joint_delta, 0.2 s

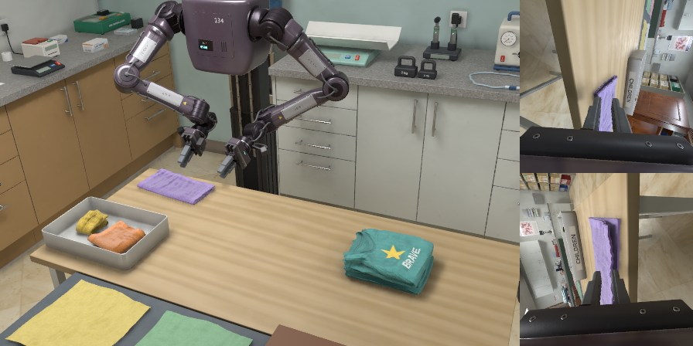R joints 57 13 -126 106 -59 -106 93, 350 -44 48, 89 3 -45, -45 -1 -89, 16. L joints -19 44 -61 113 52 -12 -67, 361 136 48, 90 -16 -40, 40 -7 92, 16. Torso joints 822. Base. Camera 1824 1125 985, -76 -44 -47, -47 88 -5

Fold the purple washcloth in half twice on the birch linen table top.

R492500506500502492490500 L496506500502503506504500 B487522500
